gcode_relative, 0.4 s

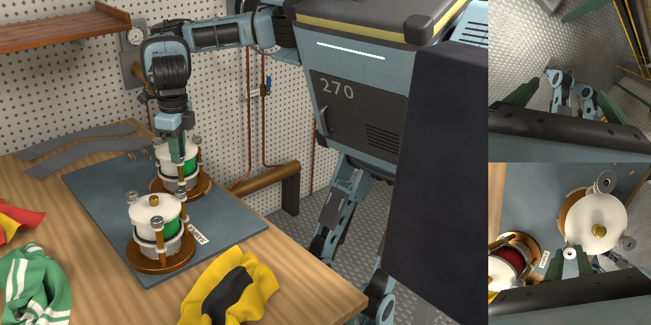R 434 -266 948, 0 -1 -100, -86 -50 0, 24. L 153 221 708, 8 -29 -95, 37 -88 30, 110. Base. Camera 976 542 1487, -59 -63 -51, -72 69 -3

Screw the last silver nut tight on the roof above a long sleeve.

T1 G91 G1 X-0.3 Y-0.2 Z-0.1 A-0.1 B0.1 C-39.7 S18.3
